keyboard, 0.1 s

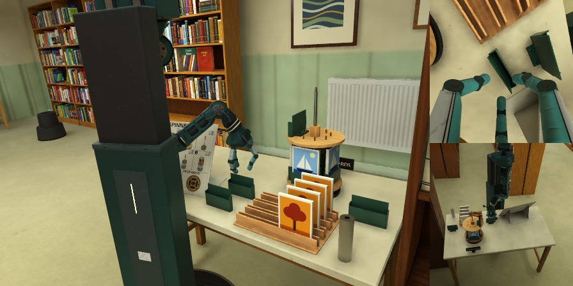R 61 491 1127, 0 100 0, -99 0 15, 49, tips 0 -33 153, 28 16 153, -29 17 152. Base. Camera 1333, -3 32 95, 100 8 0

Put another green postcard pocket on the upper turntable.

> f7 s1 x1
